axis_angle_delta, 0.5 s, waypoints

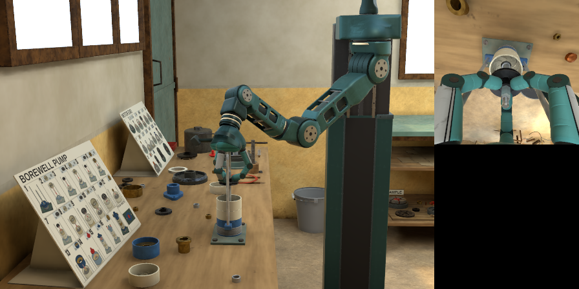R 472 -432 161, 0 0 -100, -93 36 0, 16, tips 0 -17 136, 13 8 136, -15 8 136. Base. Camera 1927 -273 565, -97 -13 -20, -13 99 -2

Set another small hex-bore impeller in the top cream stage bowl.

position: -0.1 0.0 -4.7; rotation: -0.59 -0.67 -0.46 0.1; gripper: 0.2; thumb: 0.0 0.6 -0.4; index: -0.4 -0.5 -0.3; middle: 0.6 -0.8 -0.5
base: 0.0 0.0 0.0
